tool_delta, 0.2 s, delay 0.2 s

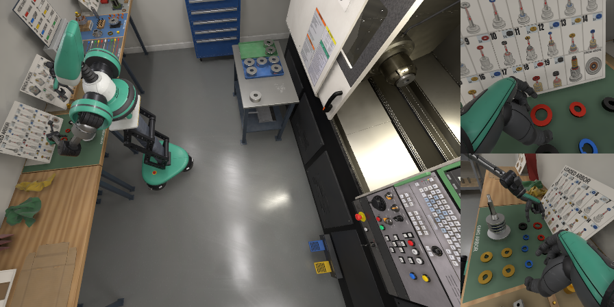R -1320 1165 1084, 45 86 -24, -47 0 -88, 28, tips 15 17 124, 15 77 125, 6 44 74, -10 40 66, -21 39 59. L -1388 1303 775, -10 87 48, 98 0 20, 46, tips 15 -5 125, 15 -88 126, 6 -44 74, -10 -41 66, -21 -39 60. Base. Camera 1361, -2 90 43, 100 2 0

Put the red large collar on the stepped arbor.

R500500500500500500499t500500500i500500500m500500500r500500500l500501500 L500498501502500498501t500500500i500500500m500500500r500500500l500500500
